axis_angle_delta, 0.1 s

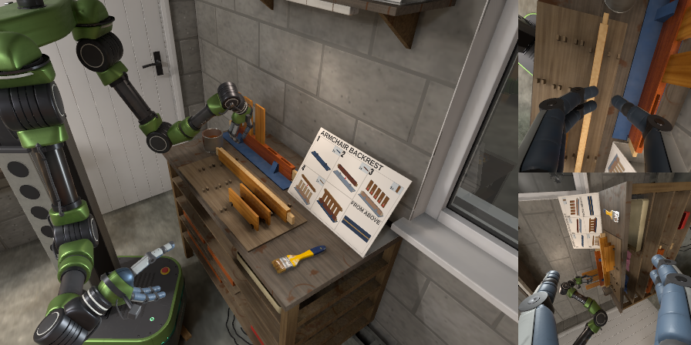R 402 -459 218, 65 67 -35, -29 -21 -93, 126, tips 0 -75 146, 12 74 147, -12 74 147. L 560 250 188, -11 15 -98, 76 65 2, 19, tips 0 18 145, 12 -17 147, -12 -18 146. Base. Camera 640 -993 901, 0 81 -59, 100 0 0

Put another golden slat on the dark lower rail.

right position: 0.0 0.0 0.0; thumb: 0.0 0.0 0.0; index: 0.0 0.0 0.0; middle: 0.0 0.0 0.0
left position: -2.7 -2.3 -0.8; rotation: -0.78 -0.61 0.13 11.4; thumb: 0.0 0.0 0.0; index: 0.0 0.0 0.0; middle: 0.0 0.0 0.0
base: 0.0 0.0 0.0
